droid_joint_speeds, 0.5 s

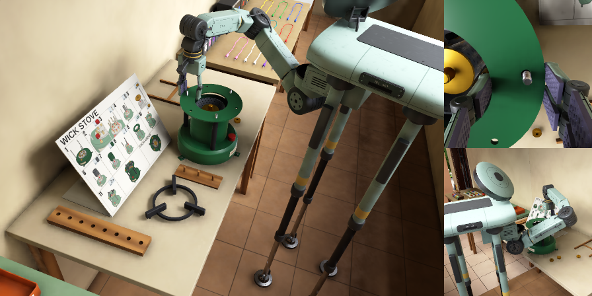R joints 21 114 -72 105 -62 100 -10, 568 268 224, 0 0 -100, 98 19 0, 53. Torso joints 618. Base. Camera -123 1125 959, 39 -63 -67, -80 -60 10

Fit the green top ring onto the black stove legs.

[0.02, 0.00, 0.00, 0.01, 0.01, 0.00, 0.04, 0.64, 0.000, 0.000, 0.000, 0.000]
